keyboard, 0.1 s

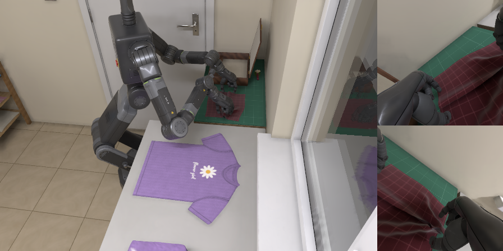R 146 1073 1276, 1 100 4, 98 0 -19, 29, tips 15 17 125, 15 77 125, 6 43 74, -10 41 66, -22 39 60. L 185 1070 1465, -1 100 -4, -98 0 20, 30, tips 15 -16 125, 15 -77 125, 6 -44 74, -10 -40 66, -21 -39 60. Base. Camera 1102, -3 67 74, 100 5 0

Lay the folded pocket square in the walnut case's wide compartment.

R> f3 w1 i1 x10 thumb 1 13 -2 index 1 -13 -2 middle 0 0 -1 ring 0 0 -1 little 1 0 -1 L> a1 f6 x11 thumb -1 9 1 index -1 -8 1 middle 0 0 3 ring 0 1 2 little 0 0 1
